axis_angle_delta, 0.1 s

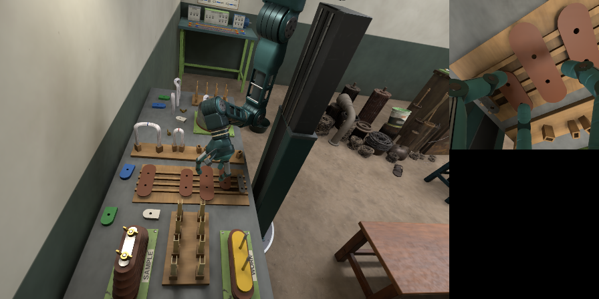R 210 226 102, 0 1 -100, 55 -83 -1, 67, tips 0 -33 152, 52 30 153, -29 17 152. Base. Camera 284 804 699, -12 -76 -64, -99 2 16

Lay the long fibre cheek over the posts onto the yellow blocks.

position: 0.5 -1.9 -2.3; rotation: -0.92 -0.38 0.05 0.5; gripper: 6.7; thumb: 0.0 0.0 0.0; index: 0.0 0.0 0.0; middle: 0.0 0.0 0.0
base: 0.0 0.0 0.0
